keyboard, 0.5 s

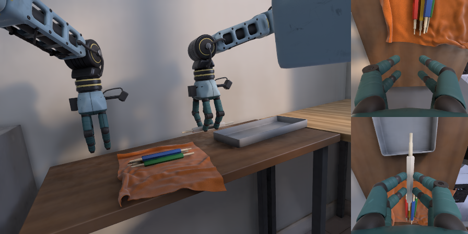R 84 143 586, 0 100 0, 37 0 -93, 9, tips 19 -12 131, 19 14 132, -19 13 131, -19 -13 131. L -214 139 496, 0 100 0, 37 0 -93, 37, tips 19 26 131, 19 -26 131, -19 -26 131, -19 26 131. Base. Camera 216, -2 18 98, 99 11 0

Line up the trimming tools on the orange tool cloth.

R> a79 f10 s34 e1 x9
